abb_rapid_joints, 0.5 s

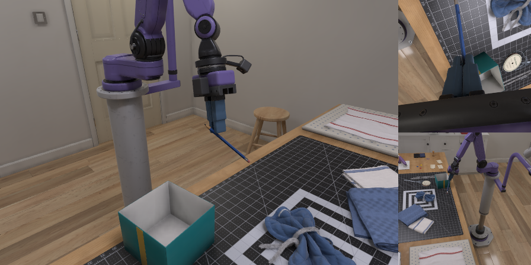R joints -12 9 13 142 148 -12 -51, 413 17 198, 25 -10 -96, 96 -10 26, 5. Camera 789 -384 434, -67 61 -41, 68 73 -1
MoveAbsJ [-11.6,8.6,12.6,142.3,148.4,-12.4,-50.6], vmax, fine, tool0;
g_MoveTo 5.4;

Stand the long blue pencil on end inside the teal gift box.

MoveAbsJ [-7.6,13.7,6.3,141.3,124.0,-23.4,-51.0], vmax, fine, tool0;
g_MoveTo 0.0;
